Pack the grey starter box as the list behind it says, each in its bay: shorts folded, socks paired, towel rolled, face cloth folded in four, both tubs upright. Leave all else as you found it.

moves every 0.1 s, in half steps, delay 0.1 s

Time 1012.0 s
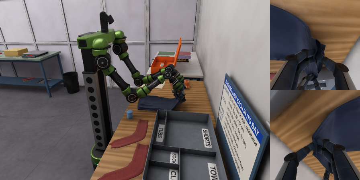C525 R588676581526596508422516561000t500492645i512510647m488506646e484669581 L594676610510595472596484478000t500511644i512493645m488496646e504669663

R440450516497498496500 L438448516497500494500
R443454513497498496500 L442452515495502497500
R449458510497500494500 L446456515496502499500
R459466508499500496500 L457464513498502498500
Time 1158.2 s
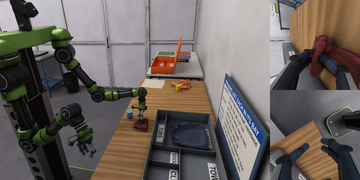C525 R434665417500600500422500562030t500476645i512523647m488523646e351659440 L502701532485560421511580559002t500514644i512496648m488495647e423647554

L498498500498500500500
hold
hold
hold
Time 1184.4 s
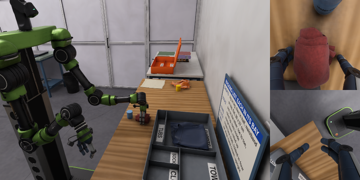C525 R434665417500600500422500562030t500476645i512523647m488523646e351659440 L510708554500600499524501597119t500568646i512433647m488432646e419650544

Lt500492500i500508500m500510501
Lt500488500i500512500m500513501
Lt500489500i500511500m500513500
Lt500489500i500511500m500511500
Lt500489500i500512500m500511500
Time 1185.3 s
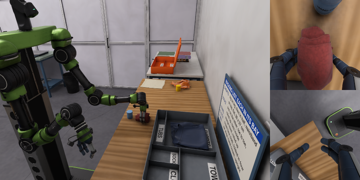C525 R434665417500600500422500562030t500476645i512523647m488523646e351659440 L510708554500600499524501597066t500543646i512459647m488460647e419650544

Lt500489500i500512500m500512500
Lt500488500i500511500m500511500
Lt500496499i500503499m500503499
Lt500492498i500506499m500506499
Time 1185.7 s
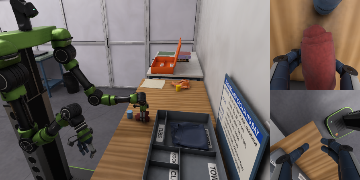C525 R434665417500600500421500562030t500476645i512523647m488523646e351659440 L510708554500600499524501597043t500531646i512471647m488471647e419650544

Lt500488497i500510498m500509498
L498498498m500510498
Lt500491498i500508499
Lt500495499i500505499m500505499
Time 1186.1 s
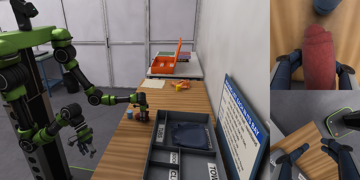C525 R434665417500600500422500562030t500476645i512523647m488523646e351659440 L510708554500600499524501597027t500522643i512478645m488478645e419650544

L496498499t500498500i500503500m500503500
Lt500500501i500502500m500502501
L498500498t500501501i500501501m500501501
L498500498
Li500501500m500501500
L497498496t500500501i500501500
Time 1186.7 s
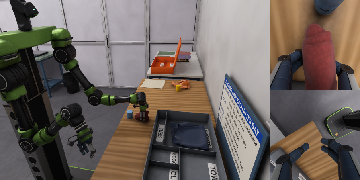C525 R434665417500600500422500562030t500476645i512523647m488523646e351659440 L510708554500600499524501597027t500523645i512478647m488479646e419650544

hold
hold
L496498499
hold
hold
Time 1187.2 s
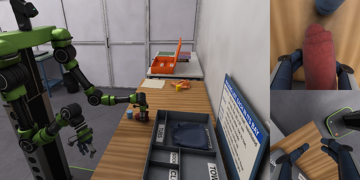C525 R434665417500600500421500562030t500476645i512523647m488523646e351659440 L509708553500600499524501597028t500524646i512478647m488479646e419650544

L498500498
hold
L498498498
L498498498
L497498496
hold
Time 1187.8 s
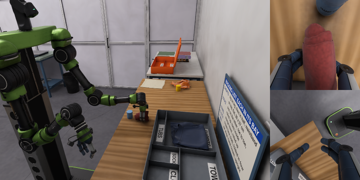C525 R434665417500600500422500562030t500476645i512523647m488523646e351659440 L509708553500600499524501597028t500524646i512478647m488479646e419650544

hold
L496498499
hold
hold
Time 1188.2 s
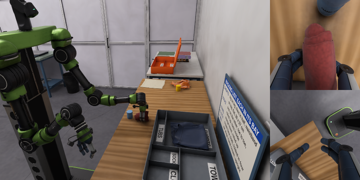C525 R434665417500600500422500562030t500476645i512523647m488523646e351659440 L509708552500600499524501597028t500524646i512478647m488479646e419650544

L498500498
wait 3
R498496500 L498494500
R498484500e502486500 L498484500e502484500
R498468500e502468500 L498468500e502468500
R498452500e504454499 L498452500e502452500
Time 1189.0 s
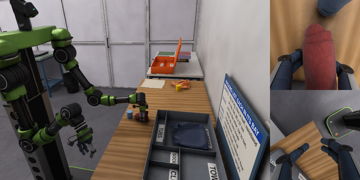C525 R434663417500600500422500562030t500476645i512523647m488523646e351657440 L509707552500600499524501597028t500524646i512478647m488479646e418648544

R498440500e508450499 L498438500e502448500
R498438498e510448498 L498438500e502448500
R498442498e508450499 L498440500e504448499
R496448501e504450499 L498446500e504448499
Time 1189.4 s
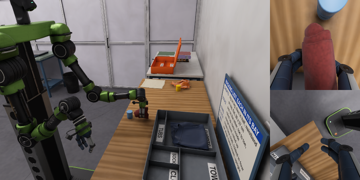C525 R434653417500600500421501562030t500476645i512523647m488523646e352648440 L509697552500600499524501597027t500523646i512478647m488479646e418639544

R496450501e502450500 L498448500e504448499
R498450500e502450500 L498450500e502448500
R498452500e502450500 L498450500e502448500
R498452500e500450500 L498450500e502448500
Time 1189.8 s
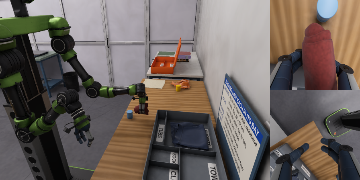C525 R434644417500600500421500562030t500476645i512523647m488523646e352639440 L509688552500600499524501597027t500523646i512479647m488479646e418630544

R498458500e494450501 L498458500e502448500
R498472500e492460501 L498472498e504458499
L498486498
hold
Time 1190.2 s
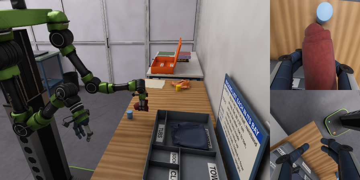C525 R434637417500600500422500562030t500476645i512523647m488523646e351632440 L509681552500600499524501597027t500523646i512479647m488479646e419623544

hold
hold
hold
L496496485500498500500
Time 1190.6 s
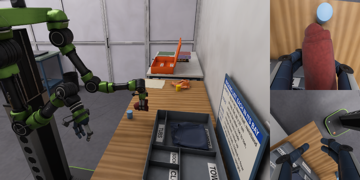C525 R434637417500600500421500562030t500476645i512523647m488523646e351632440 L509681552500600499524501597027t500523646i512479647m488479646e418623544

L490496465
L486494439500496498500
L483494418498494498500
L480494400497494496500
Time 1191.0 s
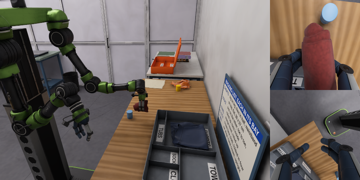C525 R434637417500600500422500562030t500476645i512523647m488523646e351632440 L508681545500600499523501597027t500523646i512479647m488479646e418623541

L478492388497494496500
L478492382498492498500
L477492380498492498500
L477494380498492498500
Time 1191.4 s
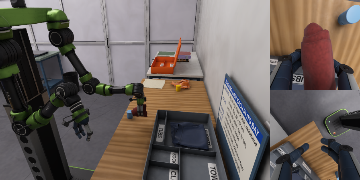C525 R434637417500600500422500562030t500476645i512523647m488523646e351632440 L504680525502600498518502598027t500523646i512479647m488479646e417622534

L476494382498492498500
L476492382496492499500
L476492382496494499500
L478492382496494499500
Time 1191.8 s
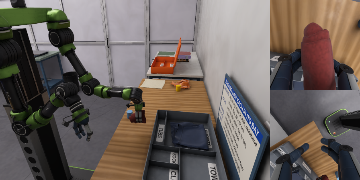C525 R434637417500600500421500562030t500476645i512523647m488523646e351632440 L500679503504600497513503599027t500523646i512479647m488479646e419620526

L478494382498494498500
L478492382498492498500
L476492382497492496500
L477492390497492496500
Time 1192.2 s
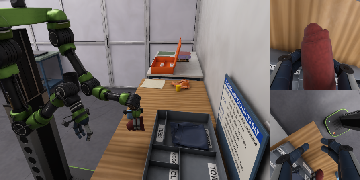C525 R434637417500600500422500562030t500476645i512523647m488523646e351632440 L497678482505600496509503600027t500523646i512479647m488479646e422614515

L479494402498494498500
L484494422498496498500
L487496441
L493496467498498500500
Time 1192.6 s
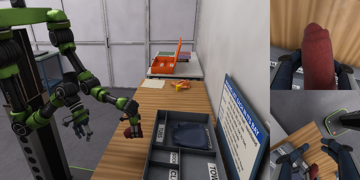C525 R434637416500600500421500562030t500476645i512523647m488523646e351632440 L493677465507600495506504600027t500523646i512479647m488479646e424608506

hold
hold
hold
hold
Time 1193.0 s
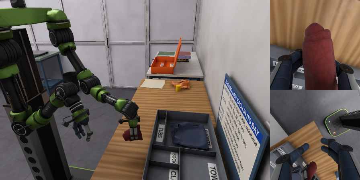C525 R434637417500600500421500562030t500476645i512523647m488523646e351632440 L493677462507600495505505600027t500523646i512479647m488479646e425607505

hold
L499498504
hold
hold
hold
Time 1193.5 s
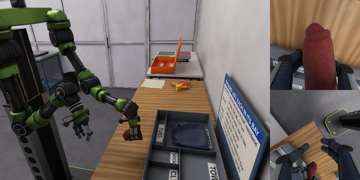C525 R434637417500600500422500562030t500476645i512523647m488523646e351632440 L493677462507600495505505600027t500523646i512479647m488479646e425607505

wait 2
B501501499
B502502498
B503502498
B504503498
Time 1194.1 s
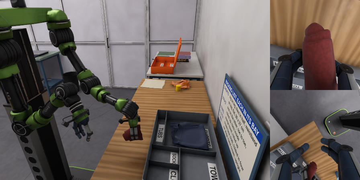C525 R434637417500600500422500562030t500476645i512523647m488523646e351632441 L494677462507600495505505600027t500523646i512479647m488479646e426607505

B505504497
B506504497
B507504496
B507505496
